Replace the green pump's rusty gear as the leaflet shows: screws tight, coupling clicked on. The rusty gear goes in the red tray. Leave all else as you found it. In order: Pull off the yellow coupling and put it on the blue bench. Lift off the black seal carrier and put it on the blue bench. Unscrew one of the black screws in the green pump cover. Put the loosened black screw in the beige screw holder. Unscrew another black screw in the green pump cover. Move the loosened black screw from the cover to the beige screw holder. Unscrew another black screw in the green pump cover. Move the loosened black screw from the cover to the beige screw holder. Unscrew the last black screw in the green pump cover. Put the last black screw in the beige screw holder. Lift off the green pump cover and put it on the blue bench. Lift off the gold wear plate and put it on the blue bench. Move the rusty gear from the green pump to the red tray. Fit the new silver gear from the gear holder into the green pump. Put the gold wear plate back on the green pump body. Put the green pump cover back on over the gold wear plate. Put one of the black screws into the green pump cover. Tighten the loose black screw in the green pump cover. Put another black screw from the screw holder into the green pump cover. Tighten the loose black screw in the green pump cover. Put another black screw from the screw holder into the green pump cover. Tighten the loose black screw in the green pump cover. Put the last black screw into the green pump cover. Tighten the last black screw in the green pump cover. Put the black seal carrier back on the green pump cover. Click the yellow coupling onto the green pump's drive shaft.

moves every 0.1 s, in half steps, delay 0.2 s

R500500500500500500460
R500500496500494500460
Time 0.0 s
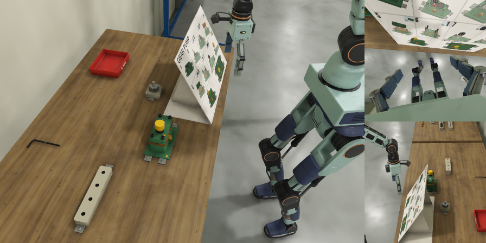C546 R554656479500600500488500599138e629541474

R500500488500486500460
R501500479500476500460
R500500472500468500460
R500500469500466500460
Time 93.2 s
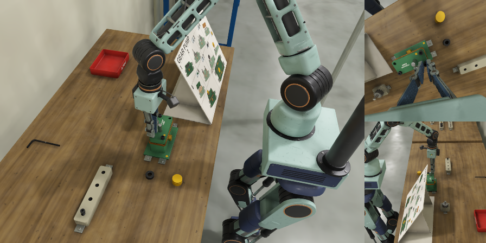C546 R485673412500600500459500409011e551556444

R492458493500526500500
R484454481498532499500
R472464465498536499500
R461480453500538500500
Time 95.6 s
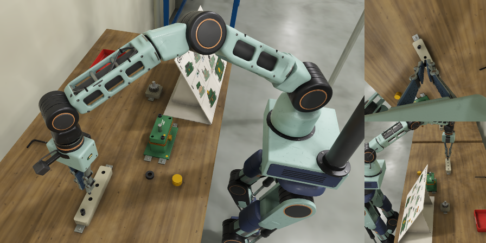C546 R442680362500600500411500545011e516584402

R500502500
hold
hold
R500502500
R501506498
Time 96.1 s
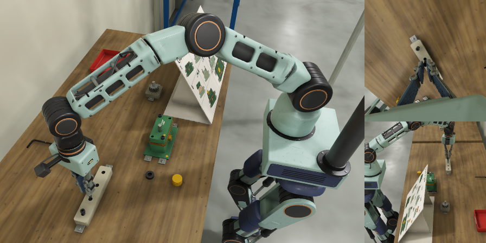C546 R442682362500600500412500547011e515584402

R501510498
R501512498
R500512500
R500512500
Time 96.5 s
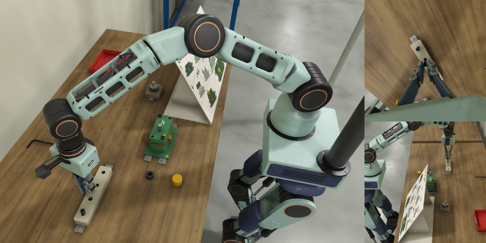C546 R442683362500600500412500547011e515585402

R500512500
R500512500
R500510500501500498500
R502510501
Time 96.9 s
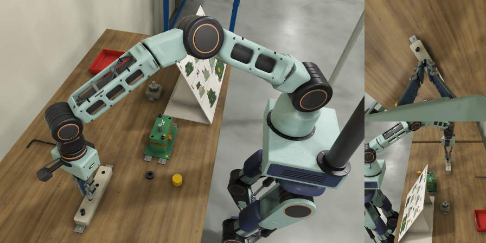C546 R442686362500600500412500547011e515586401

R502512501
R501512503
R501512503
R502512501
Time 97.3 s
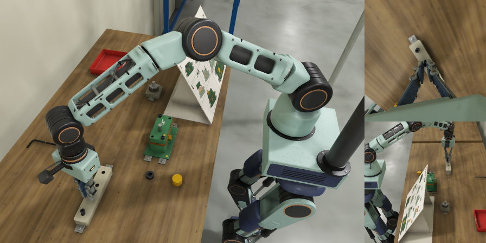C546 R442688362500600500412500547011e514587401

hold
hold
R500500500500500500500
hold
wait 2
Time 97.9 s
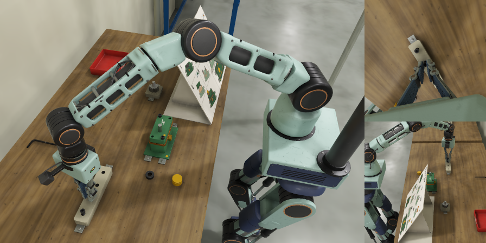C546 R442689362499600500412499547011e514588401

R500500500500500500511
hold
hold
hold
R500498500
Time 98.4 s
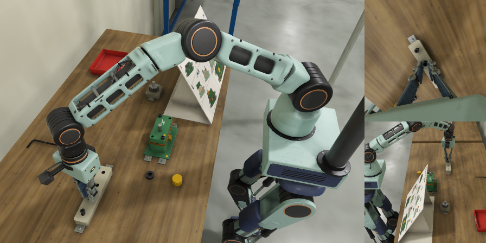C546 R442689362499600500412499547022e514588401

R500492500500502500500
R502476501500504500500
R505442508500508500500
R512414519500514500500
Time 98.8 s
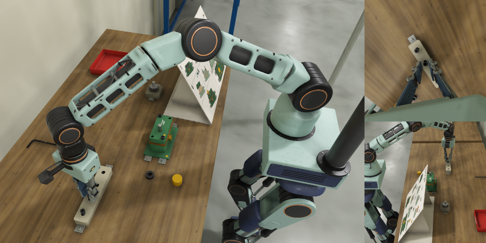C546 R442685362500600500413500549022e514586401

R527416540501516498500
R542436562501516498500
R551466582498516499500
R557486591498516499500
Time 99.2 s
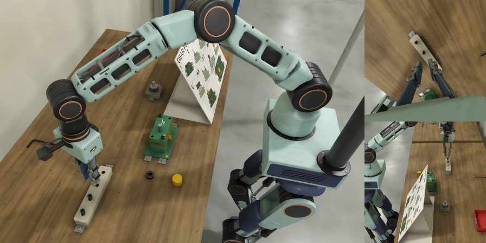C546 R449669372499600500419499559022e523573407

R558498593501516498500
R558500593501516498500
R559500592501518498500
R559500592501516498500
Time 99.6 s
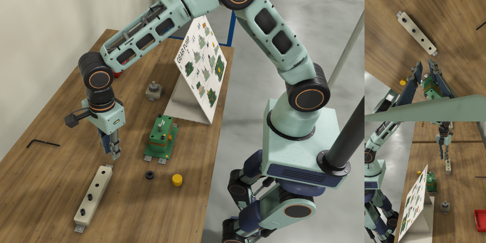C546 R462669393499600500428499569022e535560418

R557500591501516498500
R557500591501516498500
R559500592499516497500
R557500591499516497500
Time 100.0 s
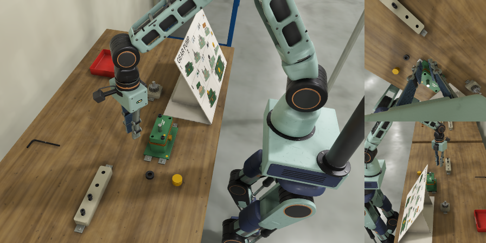C546 R475669413499600500437499577022e547552424

R556500590501516498500
R551502582501514498500
R542504565501512498500
R529506545501508498500
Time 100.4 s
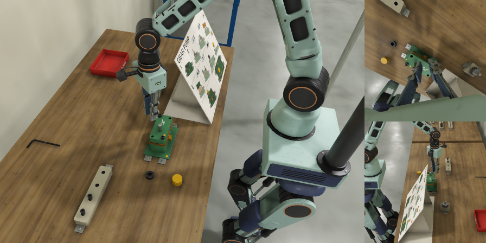C546 R486669430499600500445500584022e557547428

R513504522501504498500
hold
R500500500
hold
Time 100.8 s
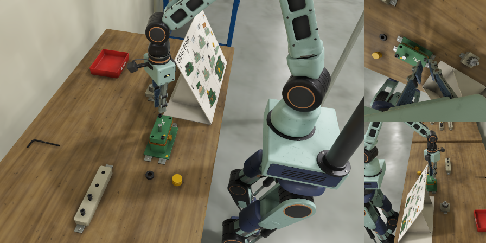C546 R490670436500600500449500586022e560546429

R500504500
R500516500
R500530500
R500534500
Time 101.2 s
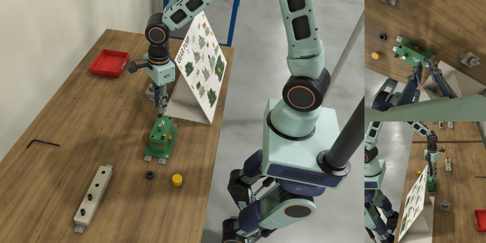C546 R490671436500600500449500586022e559547430

R500530500
R501522498
R500514500
R500506500
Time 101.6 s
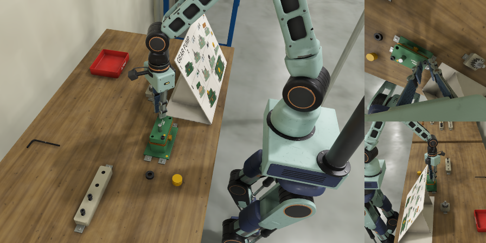C546 R490678436500600500448500586022e555549431

hold
hold
R500500500500544500500
R500500500500588500500e498498487
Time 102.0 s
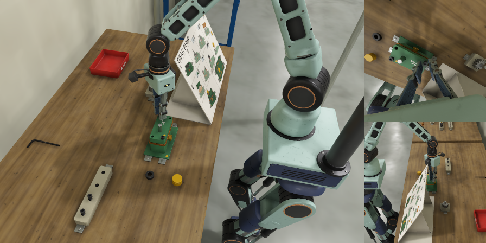C546 R490679436500600500452500588022e555549431

R500500500500604500500
R500500500500606500500
R500500500499602502500
R500500500499604502500
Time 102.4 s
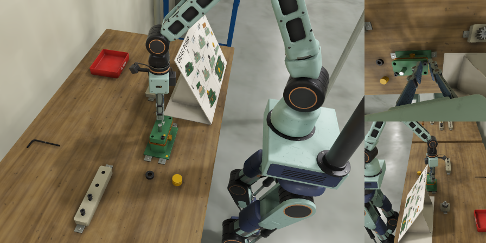C546 R490679436500600500518500598022e554549427

R500500500500604500500
R500500500500604500500
R500500500500604500500
R500500500500596500500
